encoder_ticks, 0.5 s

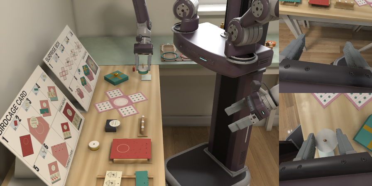R joints 50 28 42 122 91 34 -20, 268 -244 876, 33 48 -81, 82 -57 0, 50. L joints 81 42 18 123 66 54 -6, 253 365 933, 68 -46 -57, -59 -81 -4, 94. Torso joints 742. Base. Camera 948 994 1592, -40 -75 -52, -88 48 -3
2621,2362,2526,3441,3082,2437,1815,50,2973,2522,2255,3447,2801,2660,1979,94,742,0,0,2048

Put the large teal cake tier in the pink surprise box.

2318,2366,2499,3372,3259,2478,1972,47,2973,2523,2254,3446,2801,2660,1980,94,742,0,0,2048
